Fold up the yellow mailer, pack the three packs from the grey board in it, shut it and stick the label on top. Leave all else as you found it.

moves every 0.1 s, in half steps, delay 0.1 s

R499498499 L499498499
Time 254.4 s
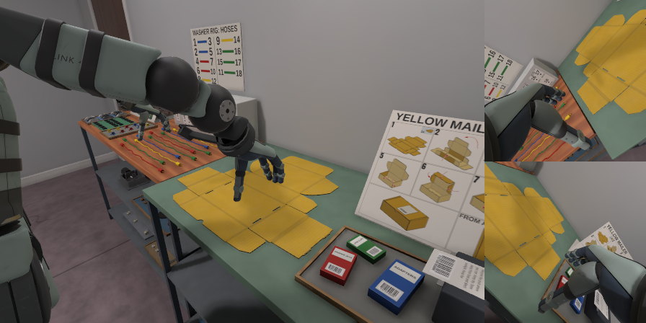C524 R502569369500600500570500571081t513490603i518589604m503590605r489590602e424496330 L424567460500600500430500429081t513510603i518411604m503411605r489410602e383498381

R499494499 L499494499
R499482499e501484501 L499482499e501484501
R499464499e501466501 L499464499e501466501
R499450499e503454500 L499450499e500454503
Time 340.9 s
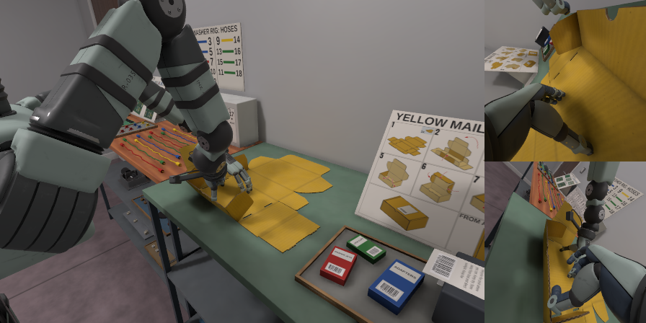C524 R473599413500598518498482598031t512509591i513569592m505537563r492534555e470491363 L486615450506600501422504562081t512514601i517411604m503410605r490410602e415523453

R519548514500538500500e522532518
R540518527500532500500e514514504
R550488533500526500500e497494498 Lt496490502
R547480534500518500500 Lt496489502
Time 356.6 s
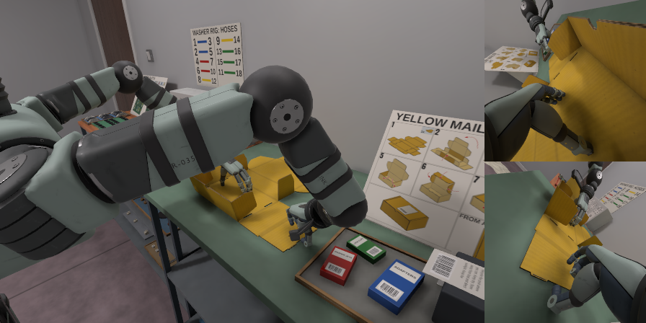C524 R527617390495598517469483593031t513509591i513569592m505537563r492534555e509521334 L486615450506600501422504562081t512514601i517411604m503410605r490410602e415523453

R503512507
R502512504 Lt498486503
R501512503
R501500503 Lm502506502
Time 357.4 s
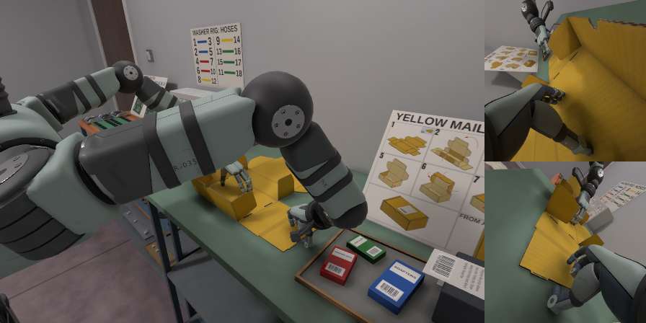C524 R527618391495598517469483593031t513509591i513569592m505537563r492534555e509523335 L486615450506600502422504562081t512515601i517411604m503410605r490410602e416523453

hold
Lt498485504
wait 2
R499502506
R494502510
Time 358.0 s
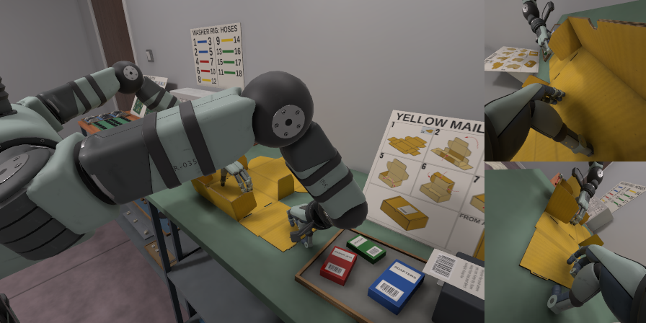C524 R527618391495598517469483593031t513509591i513569592m505537563r492534555e509523334 L486615450507600501422505562081t512515601i517411604m503411605r490410602e415523453

R492502514
R493502512
R494502510 Lm502505502
R494502510500498500500t501501500 Lt498485503
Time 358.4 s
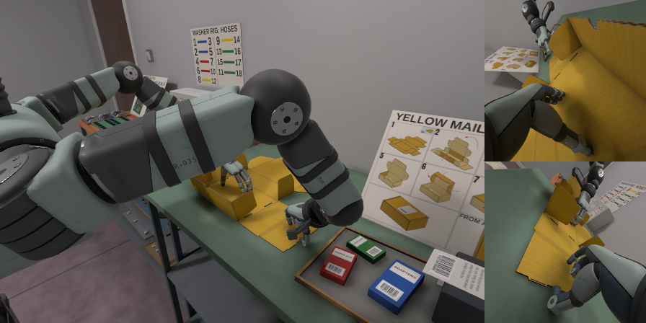C524 R526618392495599516469483593032t512509591i513569592m505537563r492534555e508522336 L486615450507600501422505562081t512515601i517411604m503411605r490410602e415523453

R493502512
R492502514t502503500
Rt502503499 Lm502505502
R493504512t502504499 Lt498487503
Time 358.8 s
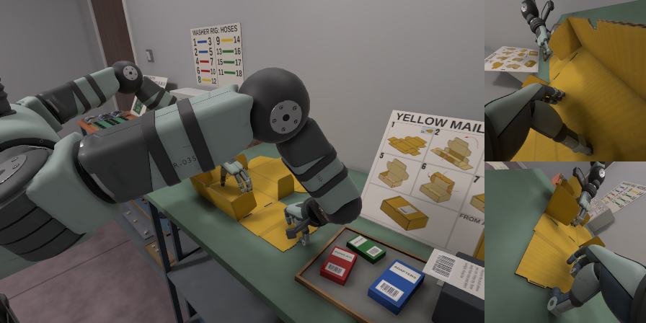C524 R525618392496599516468483593033t511507592i513569592m505537563r492534555e508522336 L486615450507600501421504562081t512514602i517411604m503410605r490410602e415523453

Rt503505499
Lt498488502
Rt503506498 Lt498489502
R492502514506500506500
R492498514509500508500t503506498 Lt498490502
R492496514513500510500t503507498 Lt498491501
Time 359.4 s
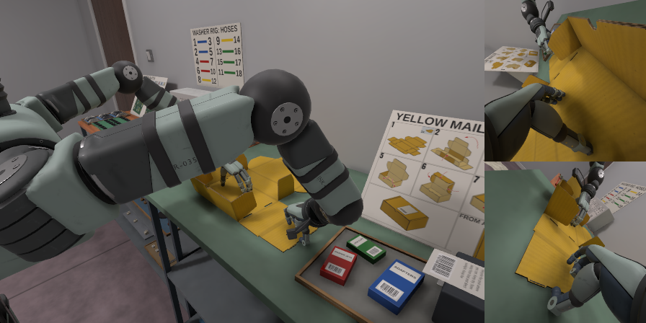C524 R525618392494598517468482593032t511508591i513569592m505537563r492534555e508522336 L486615450507600501422504562081t512514602i517411604m503410605r490410602e415523453

R492494514513500510500t504507497
R491492515513500510500 Lt498492501m502505501
R491490515513500510500
R490486517511500509500t504507496
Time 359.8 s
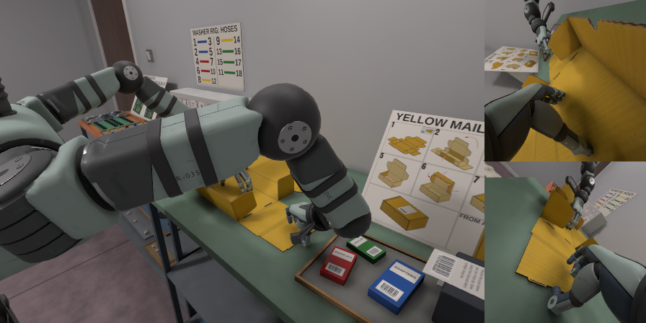C524 R526616392488596525470472591032t512509592i513569592m505537563r492534555e510527331 L486615450507600501422504562081t512515601i517411604m503411605r490410602e415523453

R488486516509500508500 Lt498490502m502504502
R486482519 Lm502503502
R485480521 Lt498489502
R485474524
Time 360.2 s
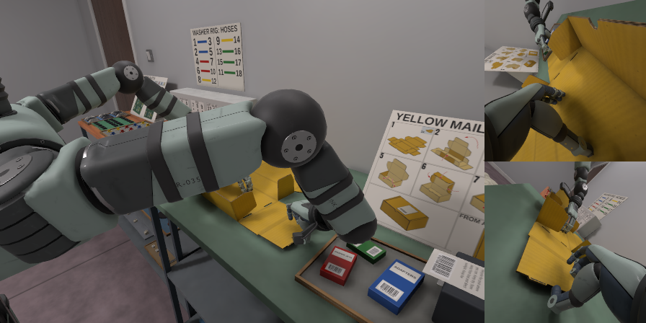C524 R526614392485595528471469590031t512509591i513569592m505537563r492534555e511527329 L486615450507600501422504562081t512516601i517411604m503411605r490410602e415523453

R485472524t504506496 Lt499488503m502503503
R483472525t503506496 Lm502503503
R482474526 Lt500488503
R480478530 Lt500487503m502502502
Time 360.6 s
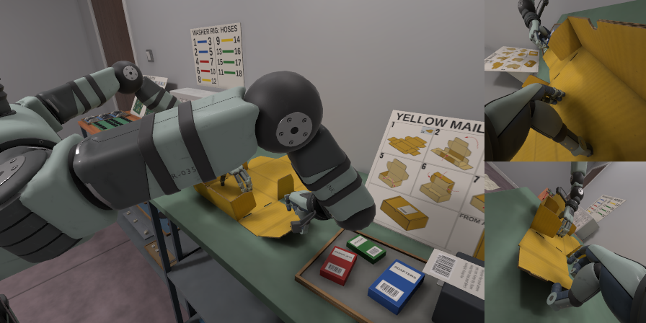C524 R525607394485595528471468590027t514513590i513569592m505537563r492534555e510522329 L486615450507600501422505562081t511515601i517411604m503411605r490410602e415523453

R481482528t501501498
R485494521t500499499 Lt500487503
R493504515t499497500 Lt501487503
Rt499495500 Lt501487503
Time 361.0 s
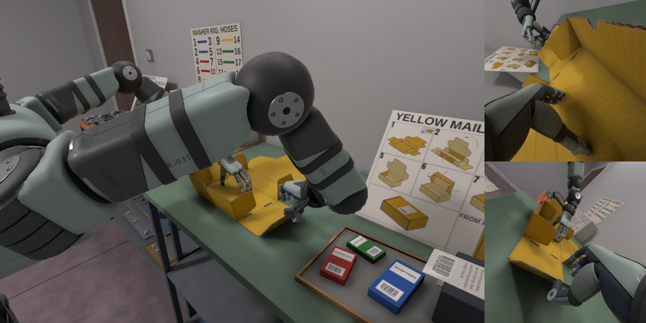C524 R522603397485595529471468590024t515516589i513569592m505537563r492534555e508517330 L485615450507600501422504562081t511514601i517411604m503410606r490410602e415523453

R498510508t498495500
Rt498495500 Lt501486503
R498510508502500501500t498496500
R498510508t499497499
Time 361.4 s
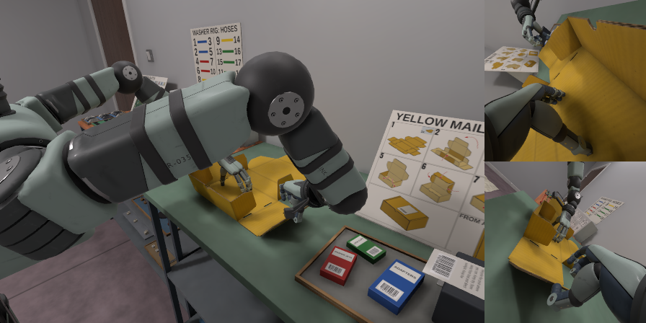C524 R522603397485595529471468590030t513511590i513569592m505537563r492534555e508517330 L486615450507600502422504562081t511514601i517411604m503410606r490410602e415523453

R500510504498500499500t499498499 Lt502486504m503503501
R508518495490500494500
R516526486482500487500 Lt502485504
R522538476481500486500 Lm502502501
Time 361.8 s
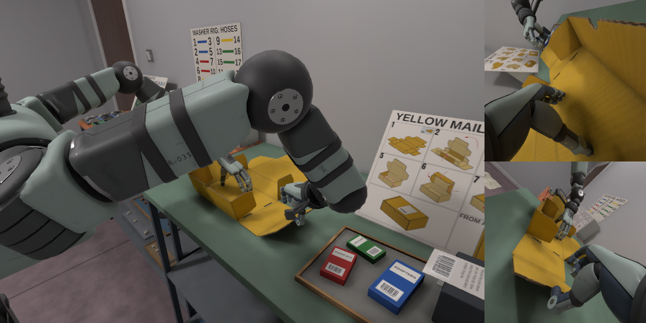C524 R524606395489597522469475592031t512509591i513569592m505537563r492534555e507516333 L486615450507600501422505562081t513515601i517411604m504411605r490410602e415523453

R524546472486498489500t501501500 Lm502501501
R511554486 Lm501501501
R495550509
R481532528
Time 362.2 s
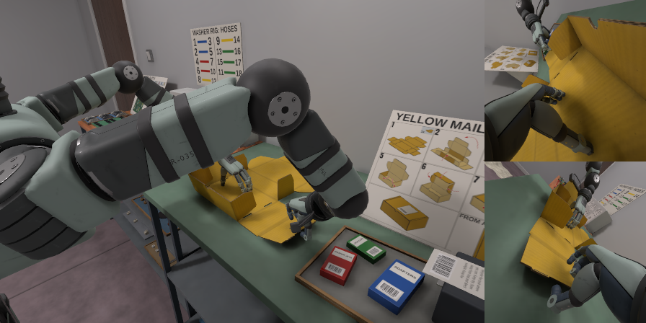C524 R526615391494598516467483593031t513510591i513569592m505537563r492534555e508519335 L486615450506600502422504562081t512514602i517411604m504410605r490410602e415523453

R475504537 Lt501486503m501502502
R476462532
R483428525 Lt500487503
R477414530 Lt500488502
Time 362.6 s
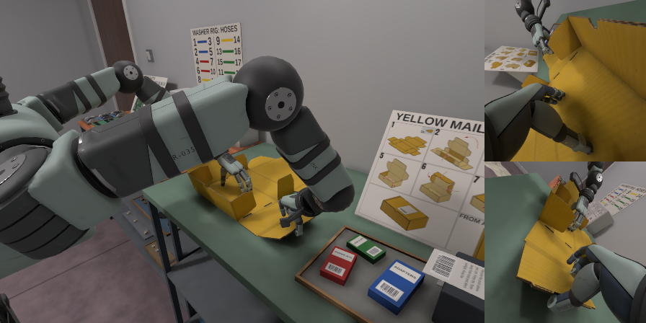C524 R522612397494598516467483593031t513509591i513569592m505537563r492534555e507519338 L486615450506600502422504562081t512513602i517411604m504410605r490410602e415522453

R473418537 Lt500489502
R464428548 Lt500490502
R458438557 Lt500491501m501503502
R453450562500502500500 Lt500492501
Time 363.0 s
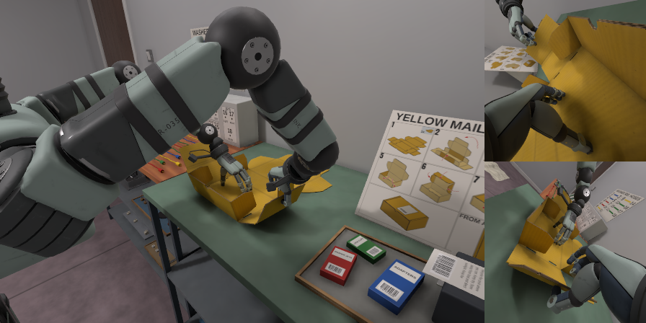C524 R514594407494598516467483593031t513509591i513569592m505537563r492534555e498503341 L486615450506600502422504562081t512513602i517411604m504410605r490410602e415523453

R449462568 Lt500492501
R446476573500500500500 Lt500492501
R444490576 Lm501503502
R444506576t500501499
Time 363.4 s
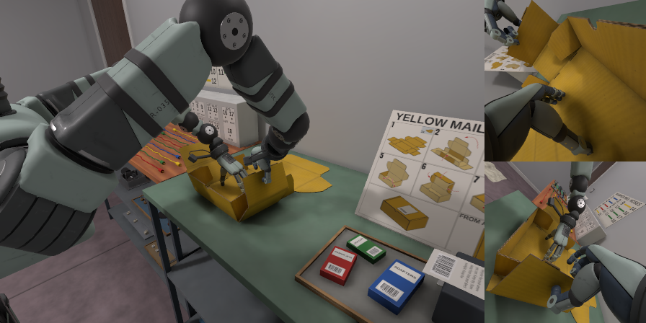C524 R504588419494599516468483593031t513509591i513569592m505537563r492534555e492499347 L486615450506600502422504562081t512514601i517411604m503410605r490410602e415523453

R448514569t500502499 Lt501491502
R470514542m500499499
Lm501504501
Lt501490502
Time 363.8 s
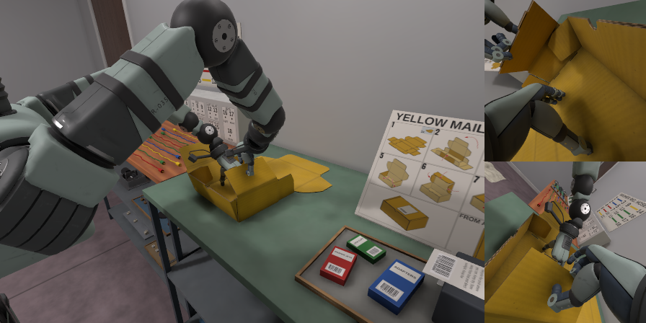C524 R495589430494599516468483593029t513511590i513569592m505537562r492534555e488500355 L486615450506600501422504562081t512514601i517411604m503410605r490410602e415523453

L491540495
Rt500499500 Lt501489503
hold
Rt500498500 Lt501488503
hold
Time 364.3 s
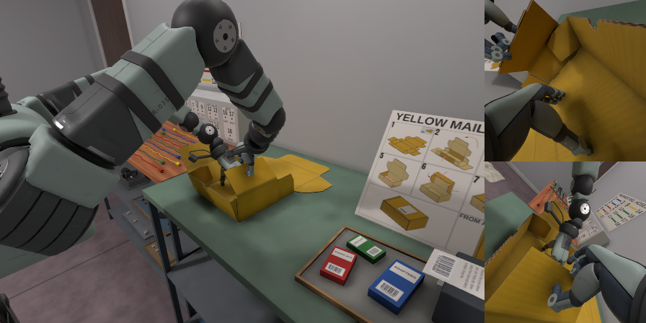C524 R495589430494598516468483593030t513511591i513569592m505537562r492534555e488500355 L486615450506600502422504562081t512514601i517411604m503410605r490410602e416523453

Rm500500501 Lt502487503
R511494490
R531470465 Lm501504502
R551448440
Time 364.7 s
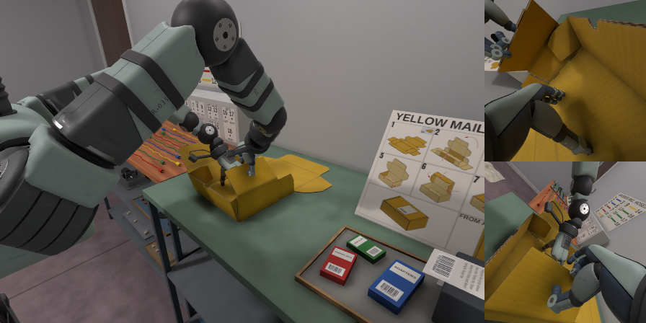C524 R498587427494599516468483593030t513510591i513569592m505537562r492534555e488498352 L486615450506600502422504562081t512514601i517411604m503410605r490410602e416522453

R562446425
R555460433 Lt502487503
R532480463
hold
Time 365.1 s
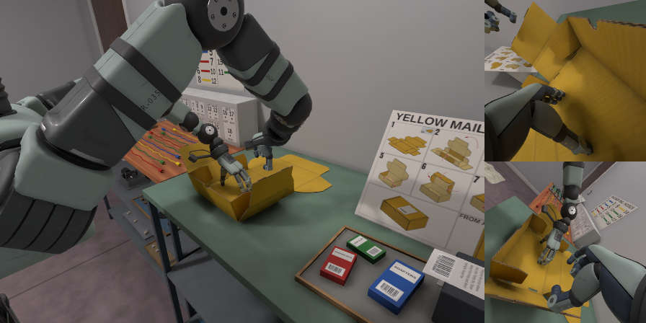C524 R507578415494598517468482593030t513510591i513569592m505537563r492534555e490493342 L486615450506600502422504562081t512514601i517411604m503410605r490410602e415523453

hold
hold
Lt502486504
Lm501504503
hold
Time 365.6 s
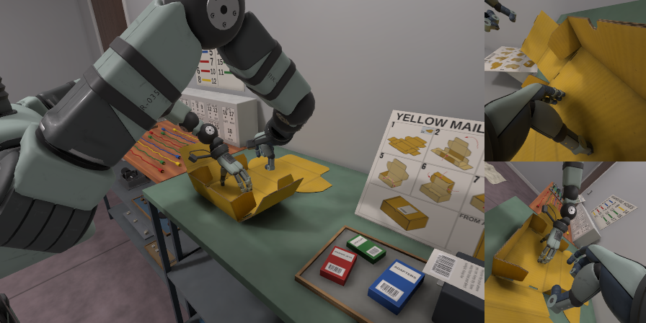C524 R508578414494598516468483593030t513510591i513569592m505537563r492534555e490493341 L486615450506600502422504562081t512514601i517411604m503410605r490410602e415523453

hold
hold
Rt500500501i499501501 Lm501503501
Rt501496507i499506508
Rt501490512i499513512 Lt502486503
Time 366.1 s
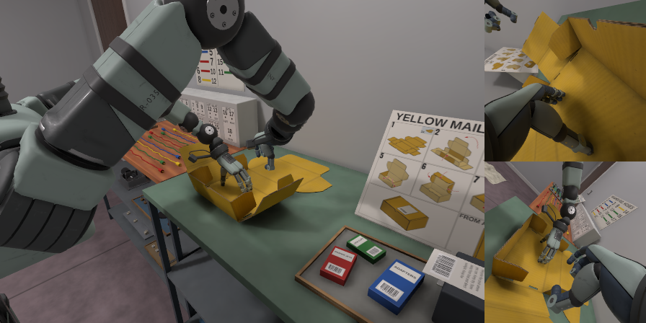C524 R507578414494598516468483593031t513510591i513569592m505537563r492534555e490493341 L486615450507600501422505562081t512514602i517411604m503411606r490410602e415523453

Rt501484511i501517510 Lt502486503
Rt499484506i501513504 Lt502487503
Rt499490501
Lt502489502
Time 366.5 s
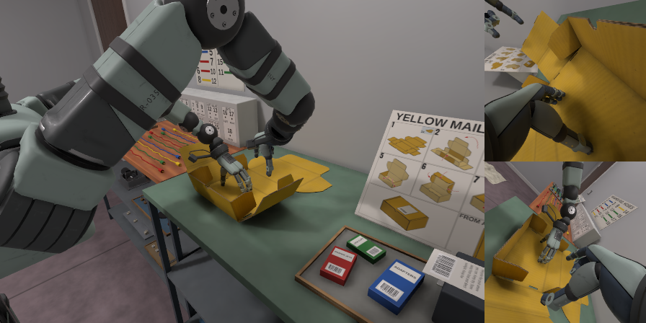C524 R507578414494598516468483593056t514494604i512588604m505537563r492534555e490493341 L486615450506600502422504562081t512513602i517411604m503410605r490410602e415523453

Lt501490502
Rt499501500 Lt501491502
R520504521498496496500t499508501i500497501 Lt501492501
R547506554496490491500t500511501i500493501
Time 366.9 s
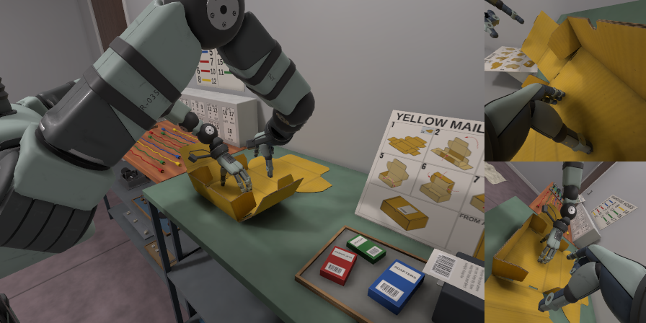C524 R507578414494598516468483593060t513491603i513589604m505537563r492534555e490493341 L486615450506600502422504562081t512513602i517411604m503410605r490410602e415523453

R565512577497484486500t500512501i500490501 Lt501493501
R569520582497480482500t500512500i500490500
R564530576496478479500t500511500i500490500 Lm502505501
R556540569497476477500t500512500i500490500
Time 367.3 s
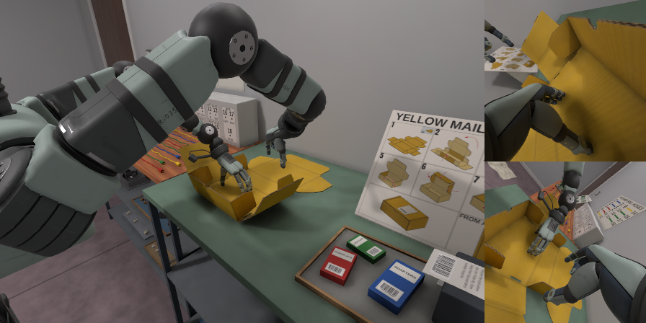C524 R519580428502599514457488589041t512504605i513578605m505537563r492534555e495505351 L486615450506600501422504562081t512514601i517411604m504410605r490410602e415523453

R542552551496476479500t500512500i500489500 Lt501492502
R526564530497480482500t500509500i500489500 Lt501491502
R512570514498488487500t500501500i500490500 Lm501504502
R504576505500494493500t500501500i500495500
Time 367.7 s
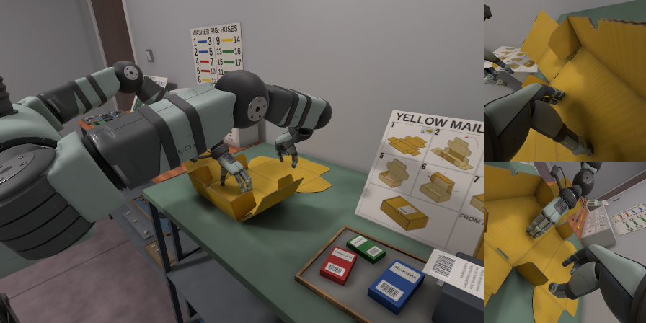C524 R528591438513598512441498581021t512517604i513566605m505537563r492534555e498526361 L486615450506600502422504562081t513515601i517411604m504411605r490410602e415522453

R502566501t500498500i500500501 Lt501490502
R502550501t501513498i501489498m500500498r500500499
R502528501t500501500i500498500m500500499r500500501 Lm501504502
R502514501t501506499i501493499r500500501
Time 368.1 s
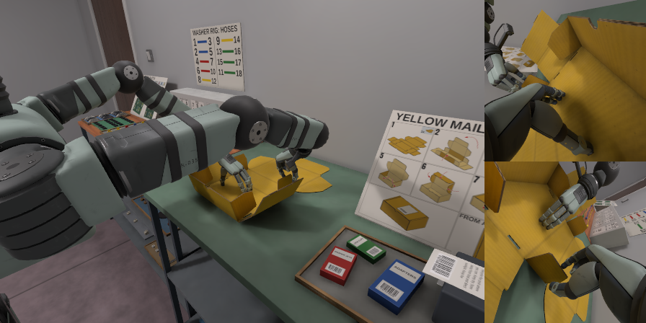C524 R528604439516598513439500579017t512519604i513560605m505537562r492534555e498535363 L486615450506600502422504562081t512514601i517411604m504410605r490410602e415522453

Rt500496501i500504501m500500501r500500501 Lt501489503
R500502500
Ri499503500 Lm500505502
Rt500499500 Lt501488503
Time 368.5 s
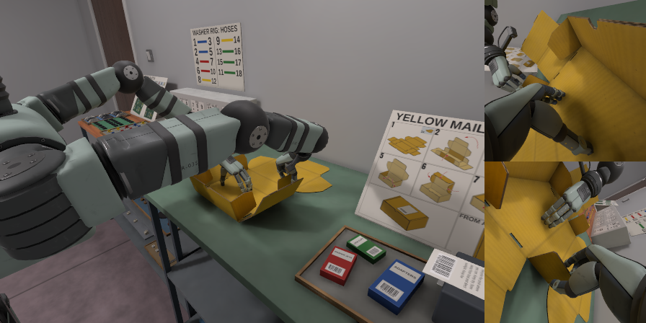C524 R528605439516598513439500580014t513521604i513558605m505536562r492534556e498537363 L486615450506600502422504562081t512514601i517411604m504410605r490410602e415522453

hold
hold
hold
Lm501504502
Lt502487503
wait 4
Lm501504503
hold
hold
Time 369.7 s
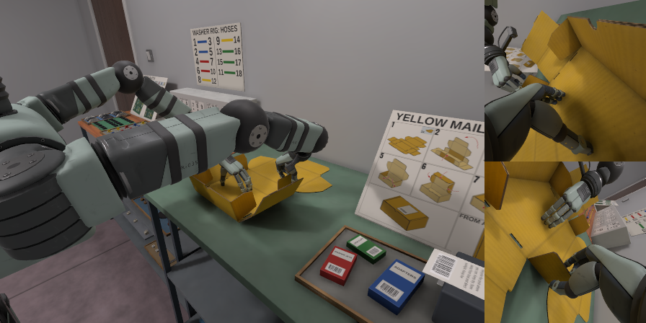C524 R528605439516598513439500580015t513520605i513558605m505537562r492534556e498536363 L486615450507600501422504562081t512514602i517411604m503410606r490410602e415523453

Lt502487503
Lm501504501
Rt500504500i500498500
Rt500505500i500496500
Rt500505500
Rt500505500i500496500
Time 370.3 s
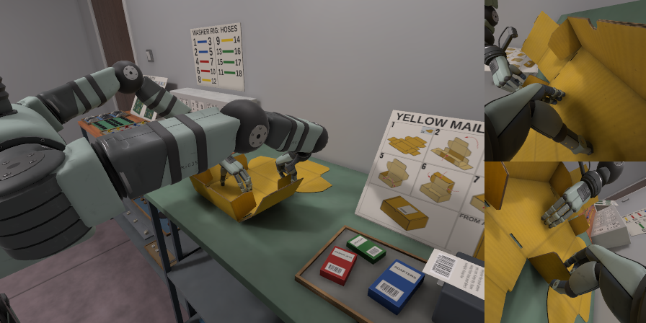C524 R528605439516598513439500580010t513523605i513556605m505537562r492534556e498536363 L486615450506600501422504562081t512514602i517411604m503410605r490410602e415522453

Rt500504500i500496500
Rt500504500i500496500
Rt500504500i501496500
Rt500505500i501496500
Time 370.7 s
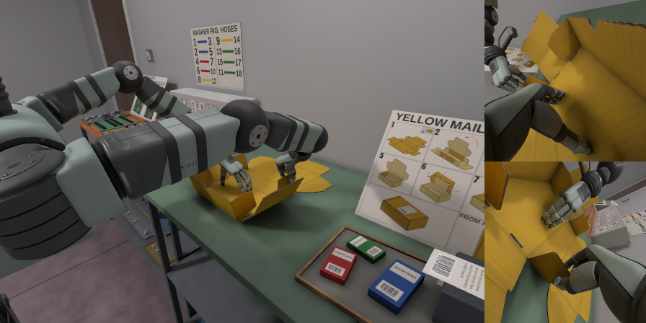C524 R528605439516598513439500580004t513528605i513552605m505537562r492534556e498536363 L486615450506600501422504562081t512514602i517411604m503410605r490410602e415522453

Rt500505500i501496500 Lm501505501
Rt500505500i500496500
Rt500505500i500496500
Ri500496500
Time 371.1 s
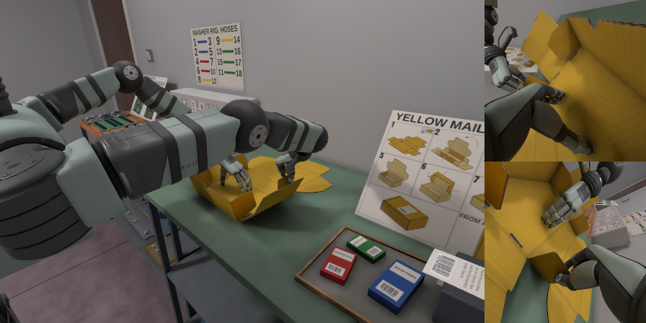C524 R528605439516598513439500580000t513533605i514547605m505537562r492534556e498536363 L486615450506600502422504562081t512514602i517411604m503410605r490410602e415522453

Rt500508497i501492497 Lt502486504
Rt503525487i505476487m500500498r500500498
Rt506538474i509465474m500500497
Rt507540470i510463470r500500497 Lm501504502
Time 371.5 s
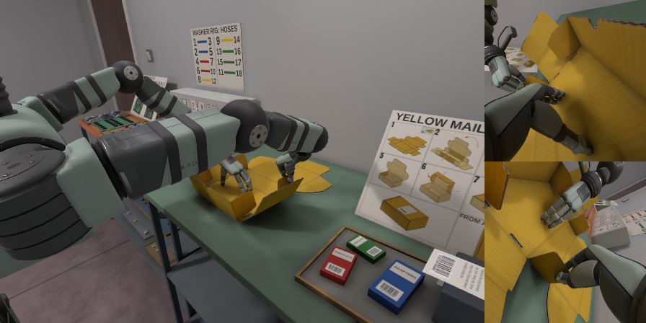C524 R528605439516598513439500580000t513535605i514545605m505537562r492534555e498536363 L486615450506600501422504562081t512515601i517411604m503411605r490410602e416523453

Rt507540470i510463469m500500497
Rm500500497r500500498
Rt507538471i510462469r500500498 Lt502486504
Rm500500497r500500498 Lm501503503
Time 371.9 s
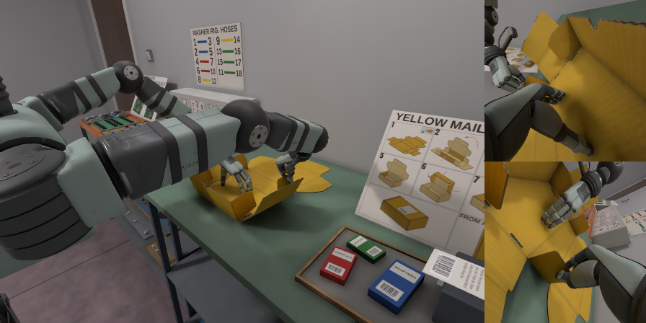C524 R528605439516598513439500580000t513537604i514546605m505537558r492534552e498536363 L486615450506600501422504562081t512515602i517411604m503411605r490410602e415523453

R494494499503500495500
R481484489510500487500t507538472m500500498r500500498
R473478479515500483500m500500498r500500498 Lt502487503
R469478474516500482500 Lm501502502
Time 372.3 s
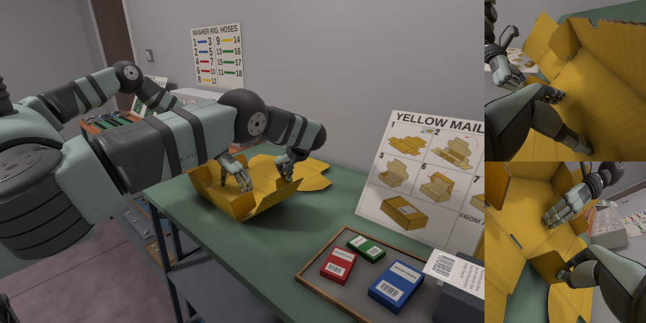C524 R527604438520597516439500580000t513538603i514546605m505537556r492534550e496529364 L486615450507600501422505562081t513515602i517411604m504411606r490410602e415523453

R466484472516500482500m500501498r500501498
R461488472516498482500 Lt501488503
R459494471516498482500 Lt501489502m500503501
R460500473516498482500e477460495 Lt501490502m499503501
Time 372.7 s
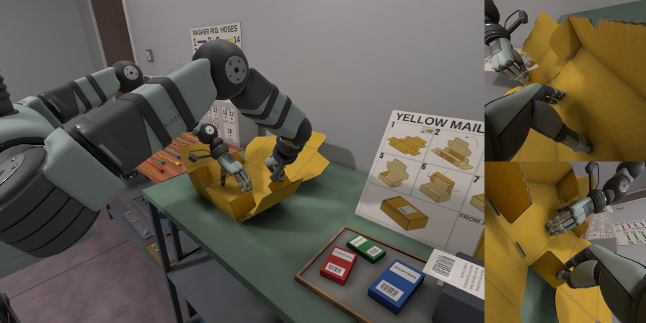C524 R520600432535589528440498580000t513538603i514546605m505538553r492535548e488509364 L486615450506600501422504563081t513513602i517411604m506410606r490410602e415522453

R460506473514498481500t507537472i510461468r500501499 Lt501491502
R458514472513498482500 L492538498t500492501m498504501
R460522473515498483500 Lt500493501m497504501
R462530474515498483500 L492538498
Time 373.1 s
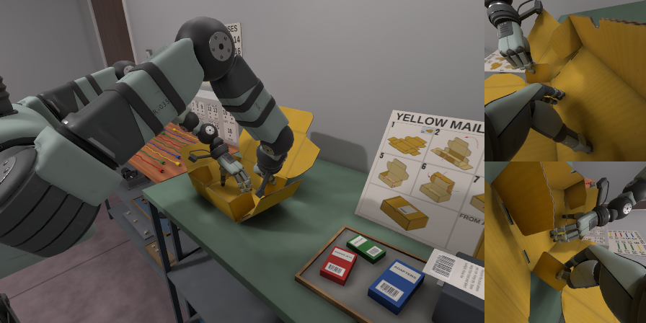C524 R513601427548579538439498580000t512538603i514546605m505538553r492536547e485505363 L486615450506600501422504563081t512513602i517411604m505409605r490410602e416522453

R471528482510500487500
R484520492503500495500
R494514499t507535474 Lt502492502m498505502
R497510501497498501500
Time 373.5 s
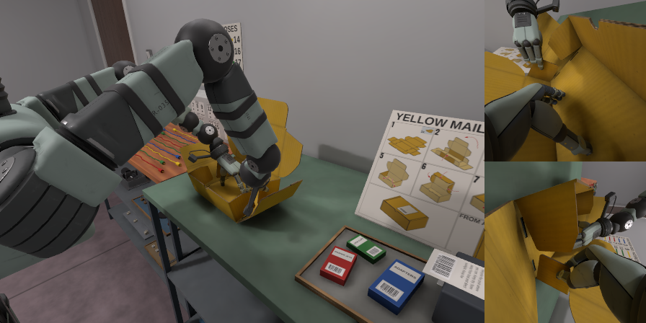C524 R509603424554572544440497580000t512539603i513547605m505538553r492536547e486506364 L485615450506600501422504563081t511514601i517411604m504410605r490410602e416523453

R497510501
Lm497505502
Lt503492502
hold
Lt503491502
R497514501
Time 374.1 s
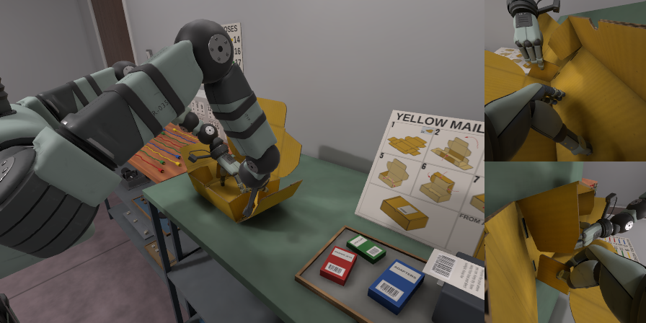C524 R509604423555571544440498580000t512539603i513547605m505538553r492536547e485506364 L485615450506600501423504563081t511514601i517411604m504410605r490410602e416523453

R497518501 Lt504491502
R499524502 L493538500
R501526503i511459467
R503526502t508534475i511459466
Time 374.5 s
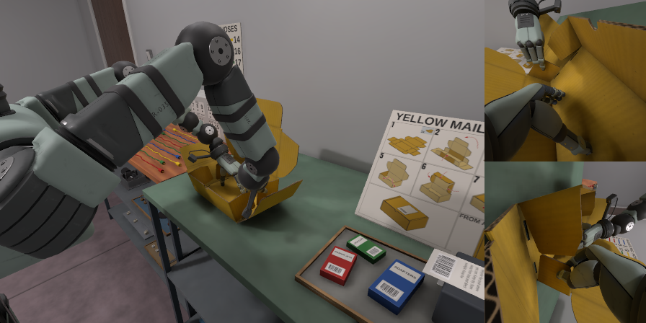C524 R508605423555571544439497580000t512540602i513548605m505538553r492536547e486507364 L485615449506600501423504563081t511513601i517411604m503409605r490410602e416523453

R505526503t507533477
R508528502 L495540501t506491503m499506502
R508528502
R511526502t506530479i512456464 Lt507491503
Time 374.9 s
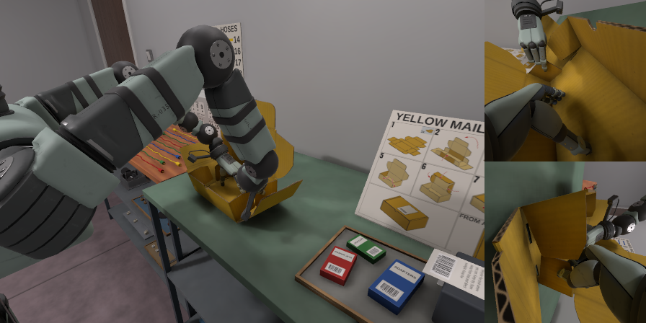C524 R507606423554571544439497579000t513543601i513551606m505538553r492536547e486509365 L485615449506600502423504563081t510514601i517411604m503410605r490410602e416523453

Rt505528480 L495542501m499506501
Rt505526482i512454463
Lt508490503
hold
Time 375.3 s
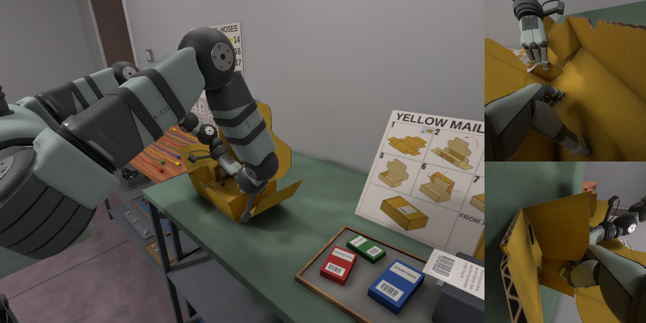C524 R507607423554572544439497579000t514544601i513552606m505538553r492536547e487509365 L485615449506600502423504563081t511514601i517411604m503411605r490410602e416523453

R512524503 Lm500505502
R512528503
R512530503t506531475i511456468 Lt508491502
R512530503 Lt509491502
R512532503 Lt509492502
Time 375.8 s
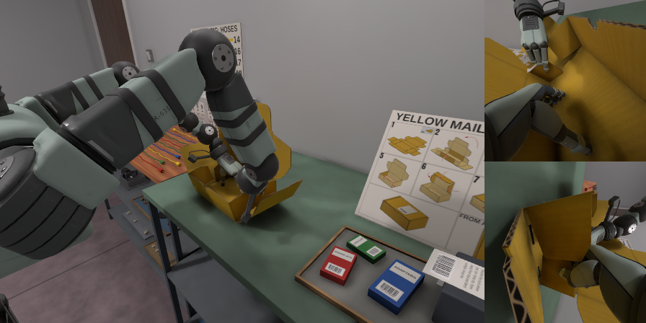C524 R507607423554571545439496579000t513545600i513553606m505538553r492536547e487510365 L485615449506600502423504563081t511513602i517411604m503410605r490410602e416523452

hold
R511534502t506529477 Lt509493501m499507502
Lt509494501
hold
Lt510494501
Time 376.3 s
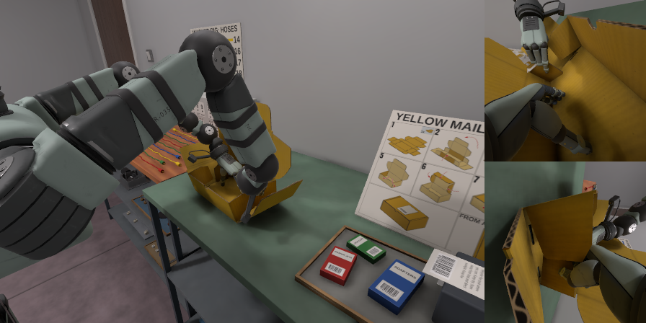C524 R507607423554571545439496579000t513546600i513553606m506538553r492536547e487510365 L485615450506600502423504563081t511513602i517411604m503410605r490410602e416523452

Lm500507502
hold
hold
Lt510493502m500508502
Lt511493502
L493544500t511492502
hold
hold
Lm499508502
hold
Lt511491503
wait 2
Lt512490503
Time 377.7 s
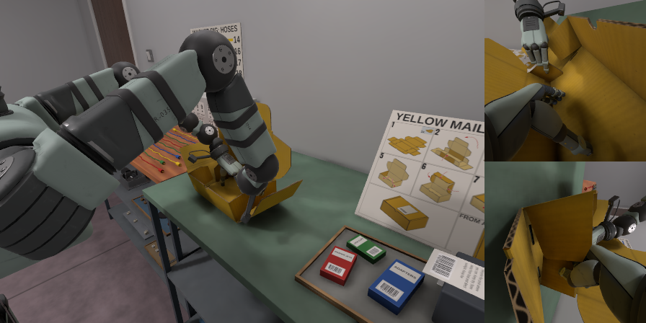C524 R507607423554571545439496579000t513546600i513553606m506538553r492536547e487510365 L486615449507600502423504564081t512515601i517411604m503411605r490410602e416524453

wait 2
Lm500506503
hold
Lt512491502
L493534500t504487504i500503501m500505500r500504500
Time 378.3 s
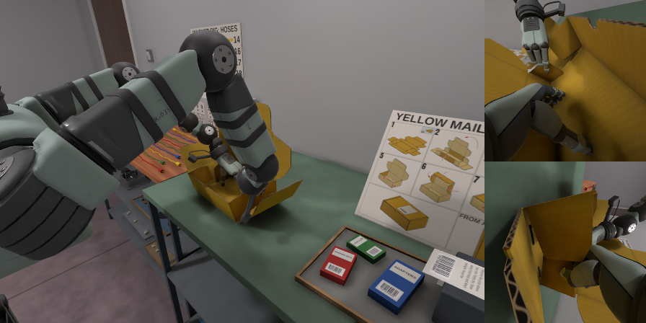C524 R507607423554571545439496579000t513546600i513553606m506538553r492536547e487510365 L486615450507600502423505564081t512514602i517411604m504411606r490410602e416524453

L493518500t501484503i500507501m500508499r500507500
L490490501494492506500t501482503i500510501m500511500r500510500
R512534500 L485452502492484502500t502482502i500510500m500512500r500510500
L481418500491478499500t502488501i500510500m500510500r500511500
